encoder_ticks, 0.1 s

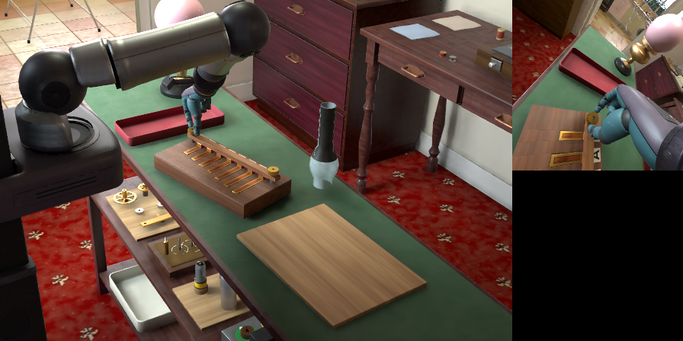R joints 16 79 57 93 -64 22 -21, 500 291 87, 0 -2 -100, 19 98 -2, 16, tips 14 25 124, 16 67 125, 7 45 63, -10 43 56, -22 41 52. Torso joints 803. Base. Camera -311 -1161 940, 49 71 -51, 83 -56 2
2236,2947,2701,3103,1315,2303,1810,16,14,25,124,16,67,125,7,45,63,-10,43,56,-22,41,52,803,0,0,2048

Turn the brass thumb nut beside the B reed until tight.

2258,3080,2859,2987,1409,2585,1391,20,15,23,124,16,71,125,7,43,71,-10,41,62,-22,40,55,806,0,0,2048
